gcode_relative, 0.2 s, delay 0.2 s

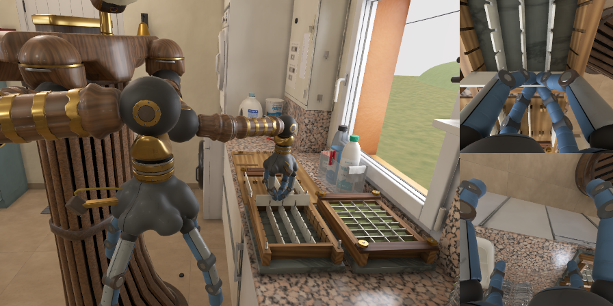R 615 -469 323, 0 0 -100, 0 100 0, 195, tips 0 -110 179, 109 0 179, 0 109 179, -109 0 179. L 602 256 126, 0 -3 -100, -22 -97 2, 7, tips 0 13 179, 13 1 179, -1 -13 178, -14 0 178. Base. Camera 895 -788 697, -41 84 -35, 89 45 4

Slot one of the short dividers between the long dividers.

T2 G91 G1 X-0.1 Y-0.1 Z-18.6 A0.0 B0.0 C0.0 S0.0
